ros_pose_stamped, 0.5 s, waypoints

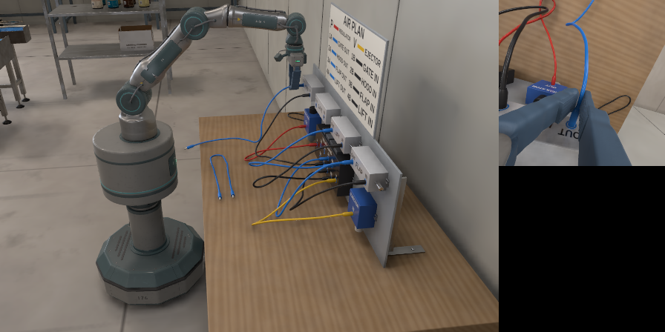R 682 -47 1023, 0 0 -100, -11 99 0, 8. Base. Camera 488 -1783 1663, 1 87 -50, 100 -1 -1
pose: {position: {x: 0.6820, y: -0.0467, z: 1.0226}, orientation: {x: 0.054, y: -0.999, z: 0.000, w: 0.000}}
gripper: {position: 0.0075}
base: {forward: 0.0000, left: 0.0000, turn_left: 0.000}

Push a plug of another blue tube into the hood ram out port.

pose: {position: {x: 0.6853, y: -0.0462, z: 1.0211}, orientation: {x: 0.054, y: -0.999, z: 0.000, w: -0.003}}
gripper: {position: 0.0197}
base: {forward: 0.0007, left: 0.0000, turn_left: 0.000}
